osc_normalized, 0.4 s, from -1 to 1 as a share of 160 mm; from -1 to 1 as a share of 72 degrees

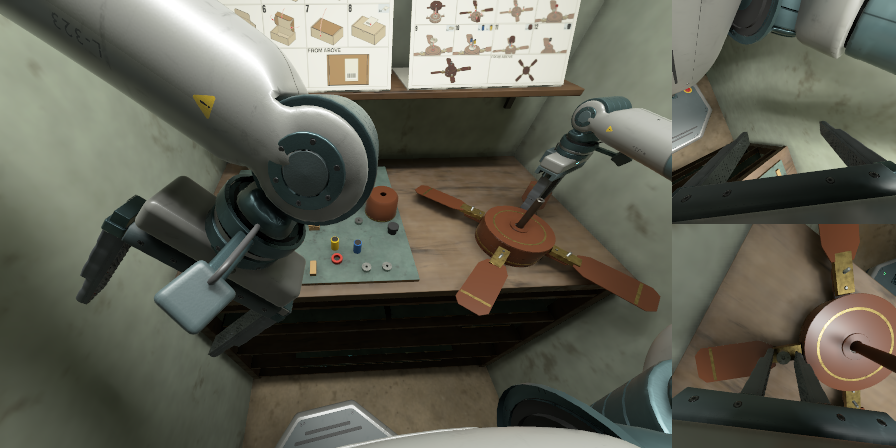R 547 -687 71, 0 -1 -100, -29 96 -1, 38. L 276 147 290, 2 71 -70, 30 67 68, 128. Base. Camera 133 -19 557, 67 -13 -73, -19 -98 0

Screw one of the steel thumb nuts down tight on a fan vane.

[0.000, 0.003, -0.002, 0.002, 0.000, 0.625, 0.41, 0.000, 0.000, 0.000, 0.000, 0.000, 0.000, -1.00, 0.000, 0.000, 0.000]
